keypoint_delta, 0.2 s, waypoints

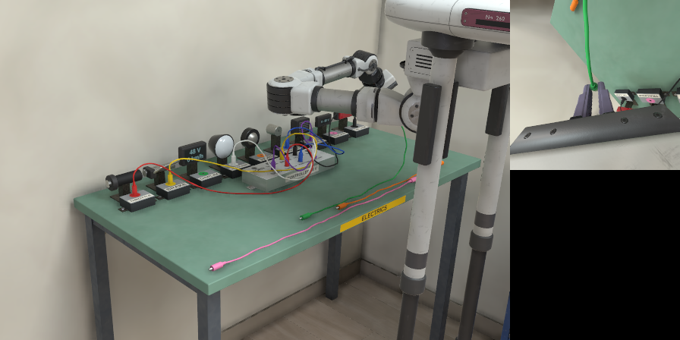R 441 540 1965, 48 73 49, -78 61 -14, 12. Base. Camera 732, 0 37 93, 100 -1 0

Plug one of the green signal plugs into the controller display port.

R418490500470528487498512473 B500500500
